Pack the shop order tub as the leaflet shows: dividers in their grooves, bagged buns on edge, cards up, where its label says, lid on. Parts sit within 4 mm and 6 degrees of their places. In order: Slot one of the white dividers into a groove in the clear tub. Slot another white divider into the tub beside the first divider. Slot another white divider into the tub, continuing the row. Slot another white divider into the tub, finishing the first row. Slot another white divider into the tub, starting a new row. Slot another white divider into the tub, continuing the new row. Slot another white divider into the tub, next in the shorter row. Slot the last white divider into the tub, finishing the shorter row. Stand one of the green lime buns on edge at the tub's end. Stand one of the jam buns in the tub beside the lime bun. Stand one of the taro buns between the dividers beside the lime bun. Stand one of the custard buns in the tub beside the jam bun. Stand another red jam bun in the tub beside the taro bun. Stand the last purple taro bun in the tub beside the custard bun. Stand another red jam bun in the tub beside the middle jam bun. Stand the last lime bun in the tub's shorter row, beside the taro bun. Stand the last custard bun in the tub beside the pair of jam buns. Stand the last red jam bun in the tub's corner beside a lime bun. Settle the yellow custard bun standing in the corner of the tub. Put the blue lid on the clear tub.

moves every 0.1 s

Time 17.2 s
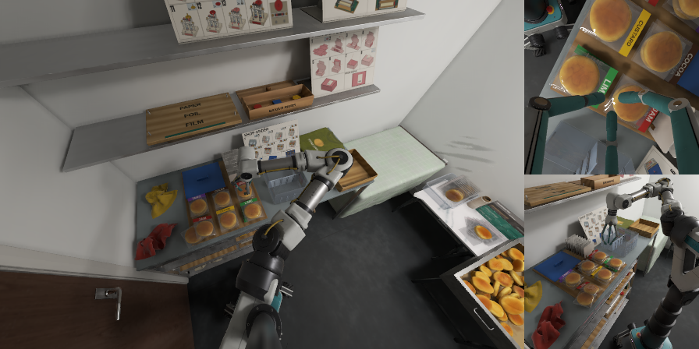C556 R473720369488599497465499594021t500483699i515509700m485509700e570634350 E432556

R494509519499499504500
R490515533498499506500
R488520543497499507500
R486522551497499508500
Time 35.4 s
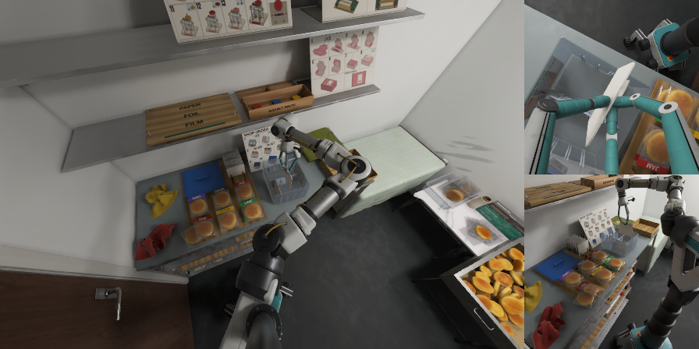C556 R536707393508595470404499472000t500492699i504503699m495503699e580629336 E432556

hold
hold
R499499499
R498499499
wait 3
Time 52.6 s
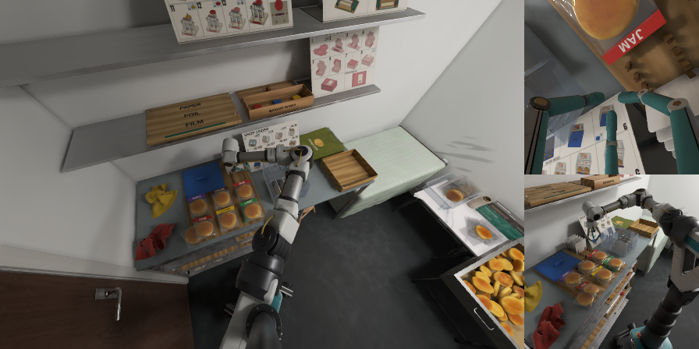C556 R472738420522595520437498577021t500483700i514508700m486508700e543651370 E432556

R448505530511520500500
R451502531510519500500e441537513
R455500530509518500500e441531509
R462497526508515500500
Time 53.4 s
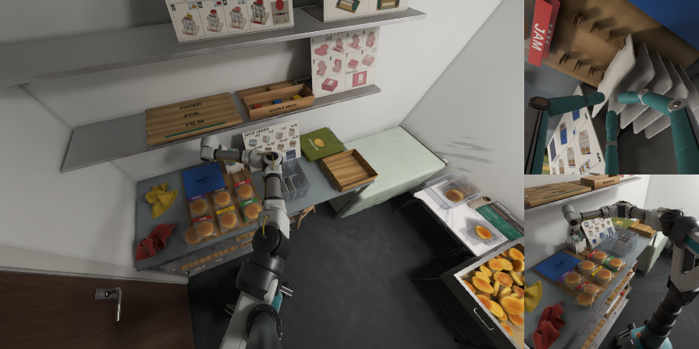C556 R450738436530592526463486592021t500483700i514508700m486508700e512669376 E432556

hold
hold
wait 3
R502498499
hold
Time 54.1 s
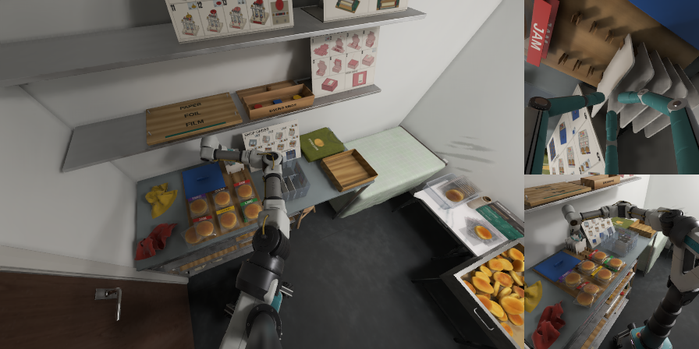C556 R450738436530592527463485592021t500483700i514508700m486508700e512669376 E432556

hold
hold
hold
R501506497
R502512497
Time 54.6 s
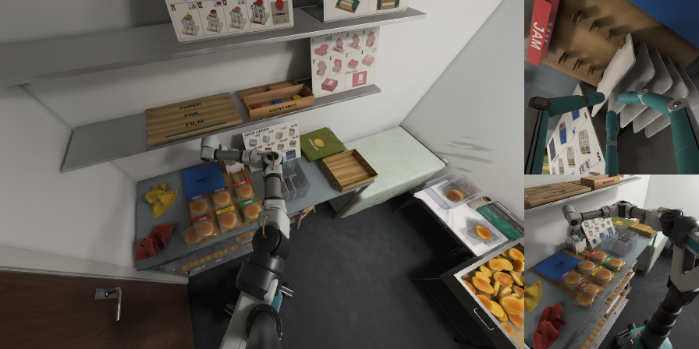C556 R450739436530592527463485592021t500483700i514508700m486508700e512669376 E432556

R502516497
R502514497501499500500
R501509498
hold
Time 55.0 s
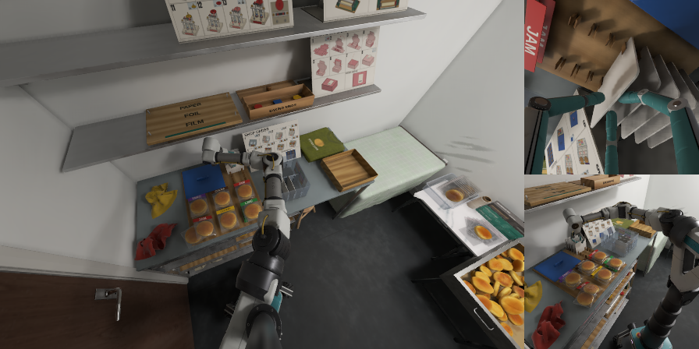C556 R451744436530591527463485591021t500483700i514508700m486508700e513670376 E432556

R501500498500500500500
hold
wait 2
R500499498t500505500i495497500m505497500
R500500498
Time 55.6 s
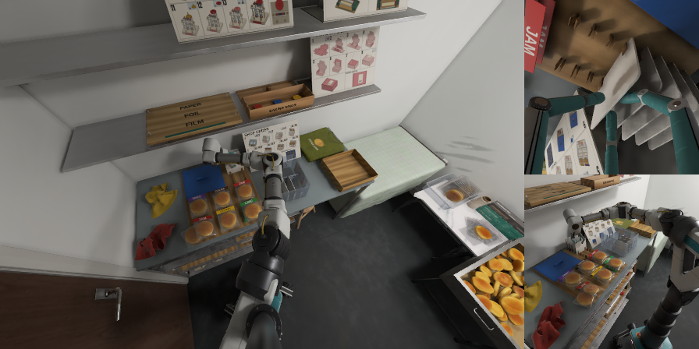C556 R451745435530591527463485592019t500484700i513508700m486508700e512670376 E432556

Rt500505500i495497500m505497500
R501500498t500505500i495497500m505497500
Rt500505500i495497500m505497500
Rt500505500i495497500m505497500
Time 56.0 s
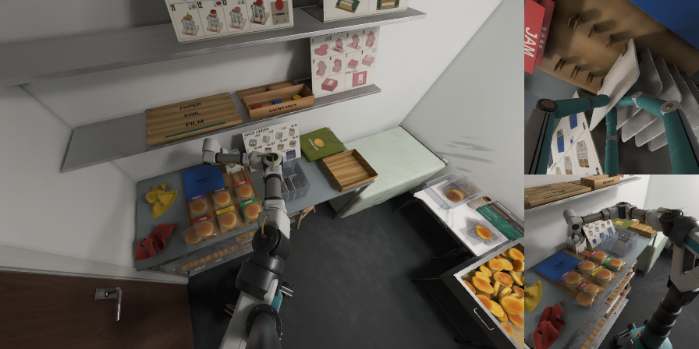C556 R451745435530591527463485592005t500490700i507504700m493504700e512670376 E432556

Rt500502499i498499499m502499499
R501497499t500506498i494496497m506496497
R501489499t500509496i489492494m511492494
R501480498t500512495i486491493m513491493
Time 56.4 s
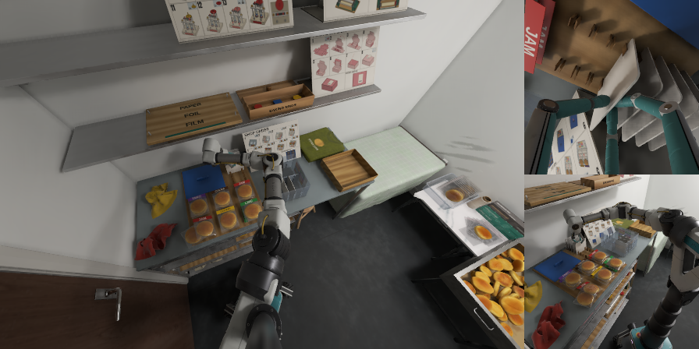C556 R451744435530591527463485592001t500492700i505504699m495504699e513670376 E432556

R504474495501501501500i487491494
R509474490502503502500m512491494
R519480481505507504500
R530487471508512506500
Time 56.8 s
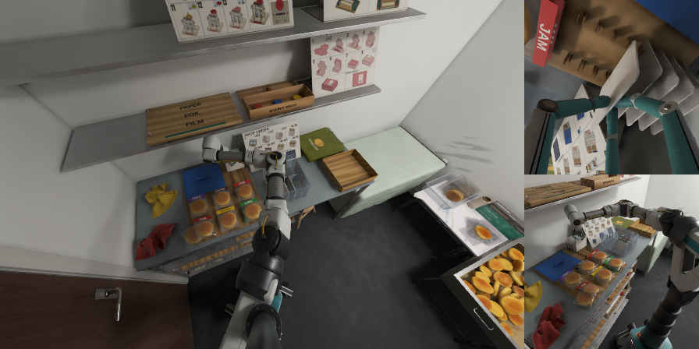C556 R453737433529591529466482592000t500492699i505503699m495504699e518667375 E432556

R540490462509516508500
R545488457508518510500
R545480457505519511500
R543473459501520511500
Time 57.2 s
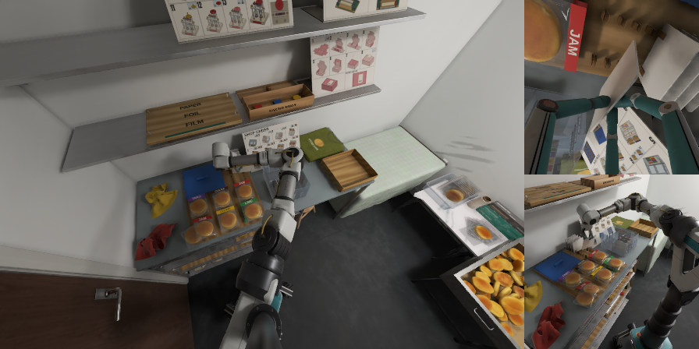C556 R467733420525591533487469594000t500492699i504503699m495504699e537656372 E432556

R540465463497521510500
R537460467494520509500
R534457471492520508500e535477480
R533456474491520507500i488490494m511490495e533484480
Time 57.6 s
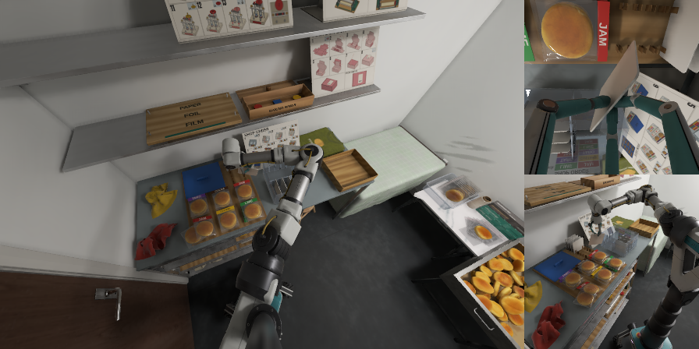C556 R479721408521595524513473595000t500492699i504503699m495504699e552644365 E432556

R534458477491520506500
R536461479490520505500
R538465481490520504500
R540469484491520503500
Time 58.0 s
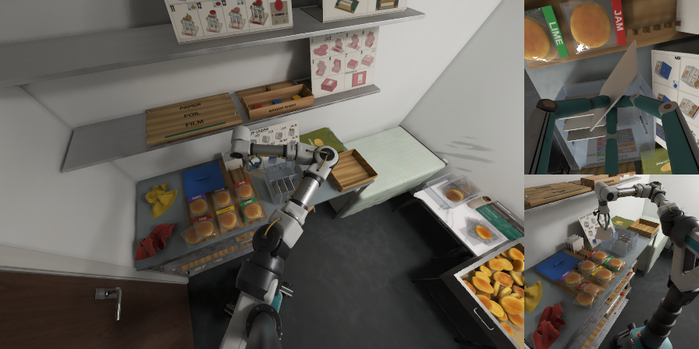C556 R489710401519598511534483593000t500492699i505503699m495503699e562640357 E432556

R543474487491520502500
R545479490491520502500e524479474
R548484492492521501500e522474472
R550488495492521500500e518468471
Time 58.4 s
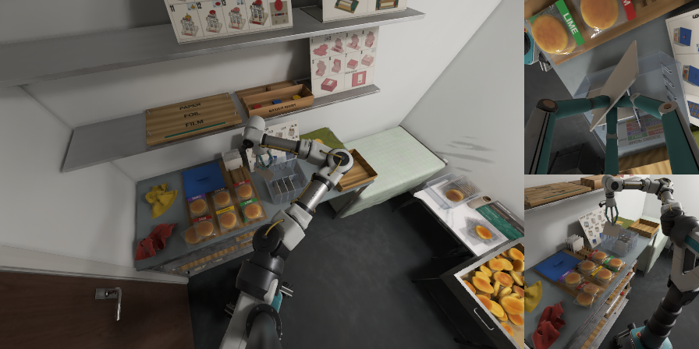C556 R506701396516599495558495581000t500492699i505503699m495503699e571633348 E432556

R552492498492521499500e515473474
R554496501492521499500e512481479
R556502504493521498500i489490494e511490483
R558507507493521497500
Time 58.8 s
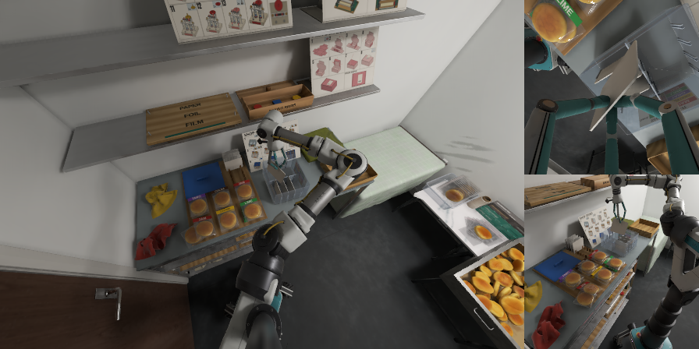C556 R524700395514597482576501565000t500492699i505503699m495503699e576625339 E432556

R560510509494521496500
R560511509493520496500
R560512509494520495500
R557511509494519495500
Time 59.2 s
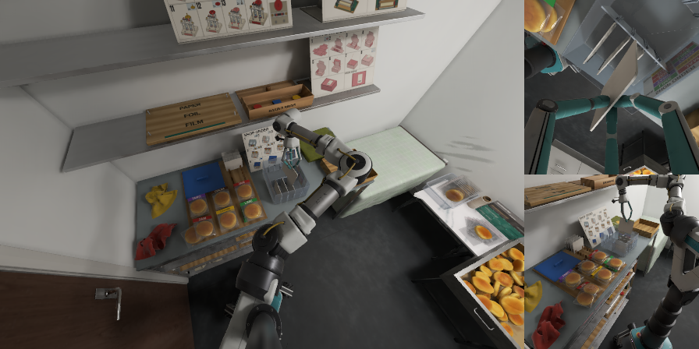C556 R544704398511595471590503544000t500492699i505503699m495503699e578623336 E432556

R547509507495516495500
R536507505496511496500
R521504502498506497500m510490495
hold
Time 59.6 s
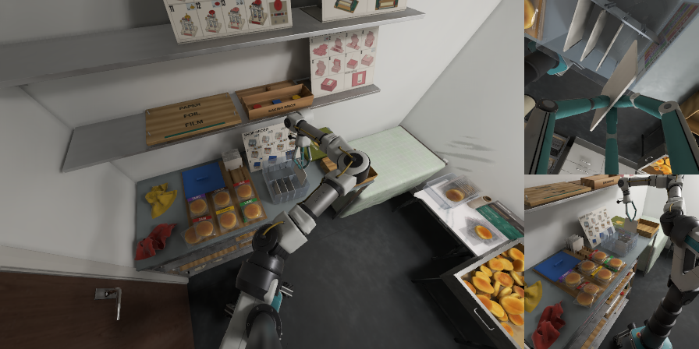C556 R558707399510593464596501529000t500492699i505503699m495503699e577623337 E432556

hold
hold
hold
hold
Ri490490495
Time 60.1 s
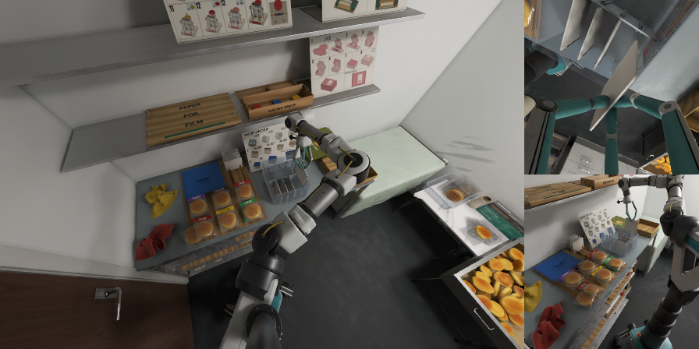C556 R559707399511593464596500529000t500491699i505502699m495502699e577623337 E432556

R497499499
hold
R497499500
hold
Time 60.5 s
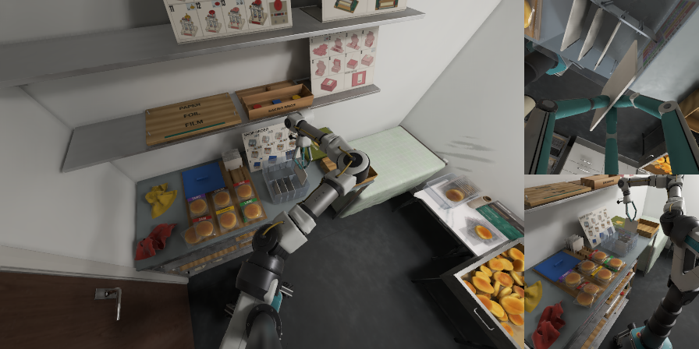C556 R558707399511593464596500529000t500491699i505502699m495502699e577623337 E432556

R499498499
hold
hold
R499508498501500498500
R499520498501500497500
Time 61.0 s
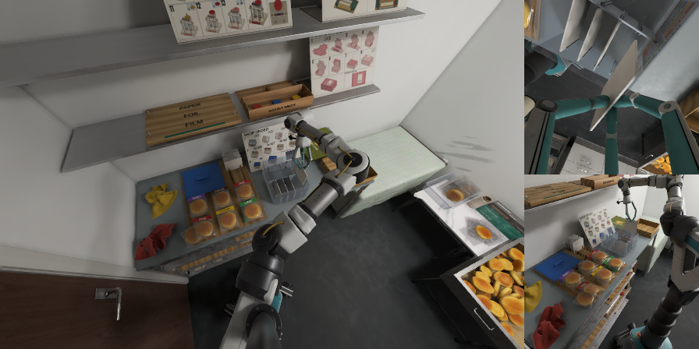C556 R558708400512593464596499529000t500491699i505502699m495502699e577623337 E432556

R500533496
R500540496500501498500
R500537496m509490495
R500531497
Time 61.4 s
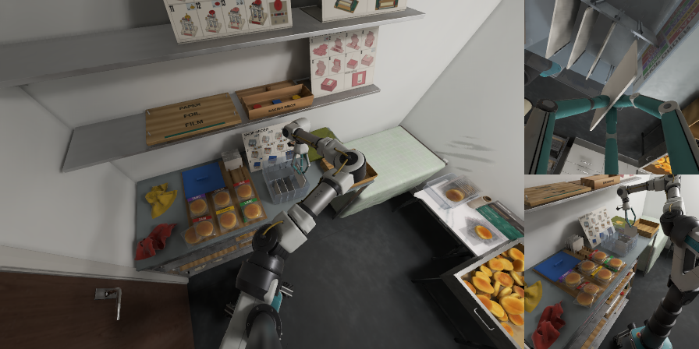C556 R559720399514592464596497528000t500491699i505502699m495502699e576625339 E432556

R499524497
R499522498
R499526499
R500533498
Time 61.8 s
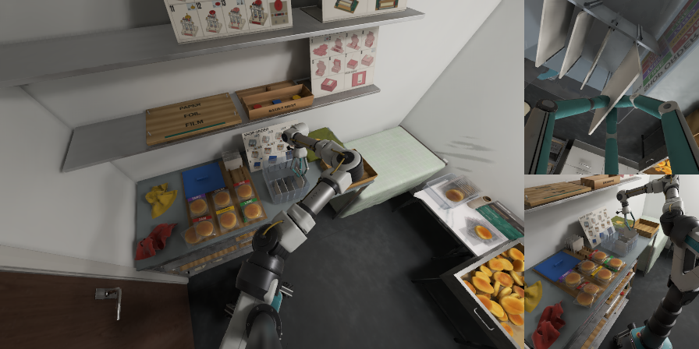C556 R559730399514592464596497528000t500491699i505502699m496502699e575628341 E432556

R500540497
R500541497
R500538498i492490496m508491496
R500534499
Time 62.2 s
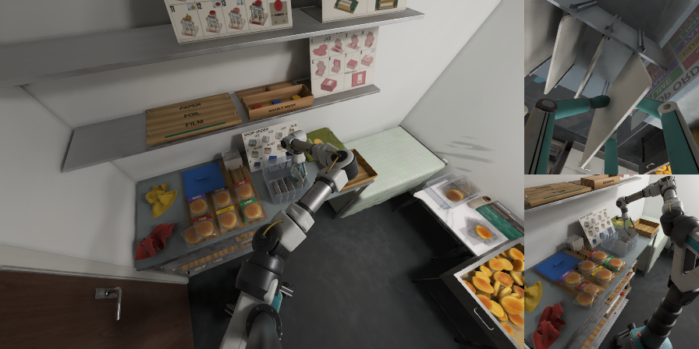C556 R559742399514592464596497528000t500491699i503502698m495502699e573631346 E432556

R500523499
hold
hold
hold
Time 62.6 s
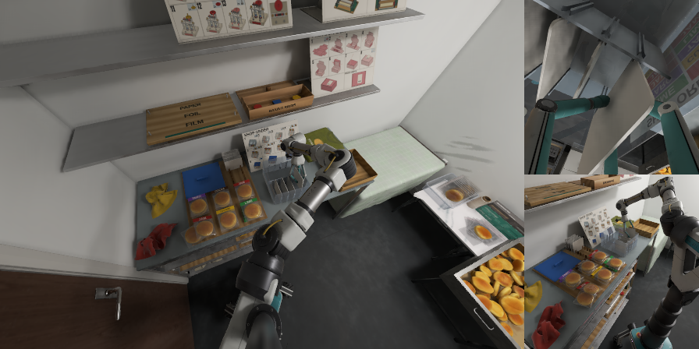C556 R559746399514592464596497528000t500491699i503502698m494502699e573633347 E432556

Rt500509497i496492497m507493497
Rt500503499i498497499m502498499
Rt500499500i501500500m499500500
Rt500499500i501501500m499501500
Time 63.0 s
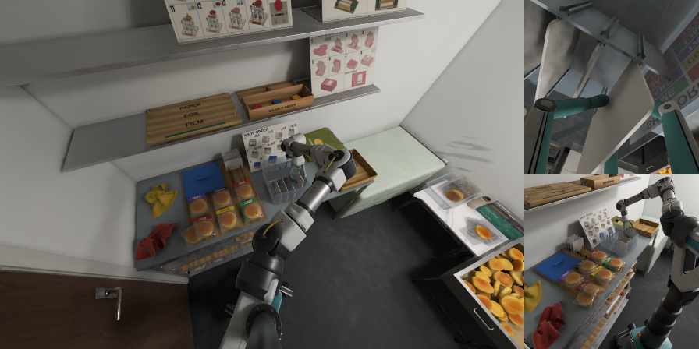C556 R559747399514592464596497528003t500489699i504503699m493503699e572633347 E432556

Rt500499500i502501500m499501500
R499499499t500498500i502501500m498501500
Ri502501500
hold
Ri504502500m498502500
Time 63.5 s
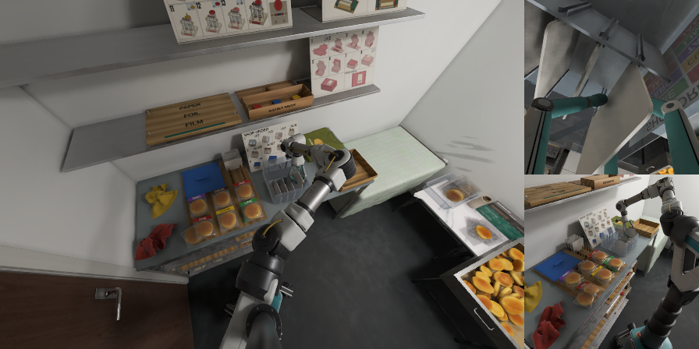C556 R559747399514592464596497528007t500487699i506504699m491504699e572633347 E432556

Rt500501500
R499497499i503502501
R499491500t500500501i502501501m499501500
R498483501t500499500e501503500
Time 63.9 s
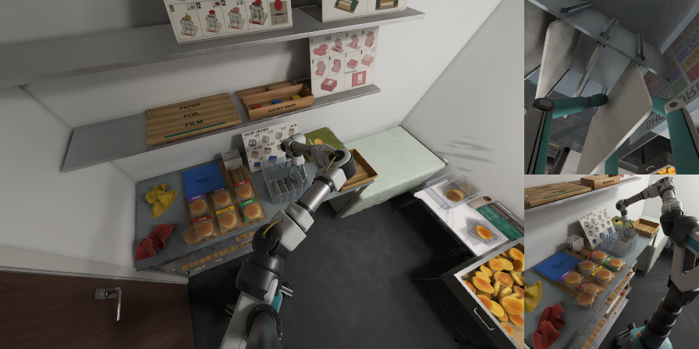C556 R558746399514592464596497528012t500487700i511506700m489506699e572633346 E432556

R498476503
R497472504
R497470504
R497470504
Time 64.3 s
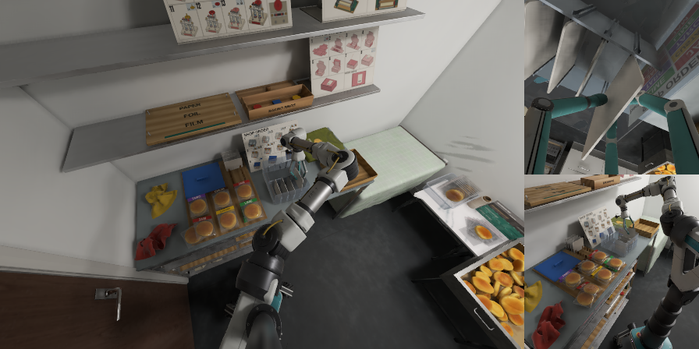C556 R558737401514592464596497528013t500487699i511506700m489506699e573631345 E432556

R497472504
R498475503
R499483502
hold
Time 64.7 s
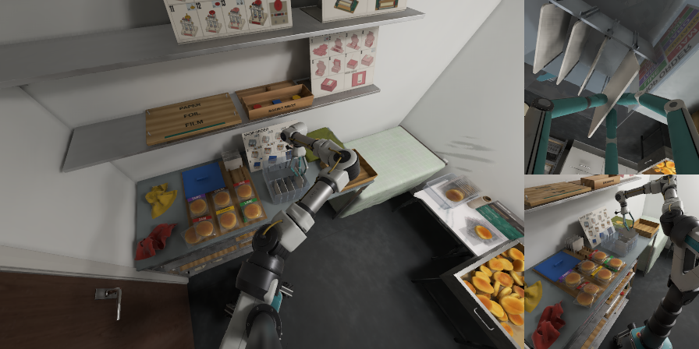C556 R557730402514592464596497528013t500487699i511506700m489506699e574629344 E432556

hold
R499499499
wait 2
Rt500504500i496497500m504498500
hold
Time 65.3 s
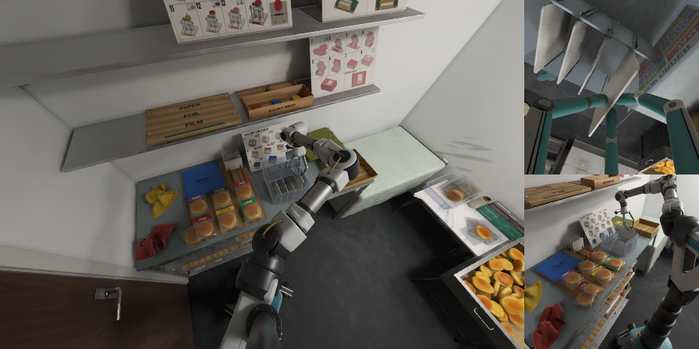C556 R557729402514592464596497528008t500489699i509505700m491505699e573629344 E432556

Rt500504500i495497500m504498500
Rt500501500i495497500m504498500
Rt500499500i495497500m504498500
Rm504497500
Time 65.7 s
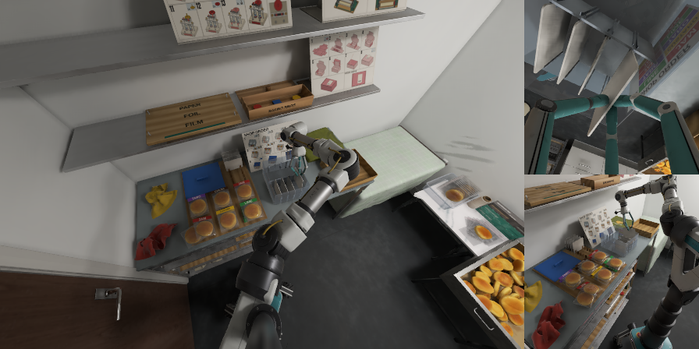C556 R557729402514592464596497528003t500489700i505503701m494503700e573629344 E432556

Rt500503499i496497498m503498499
Rt500508497i491495495m508496496
Rt500512496i486492493m513493494
Rt500512496i485492493m513493493
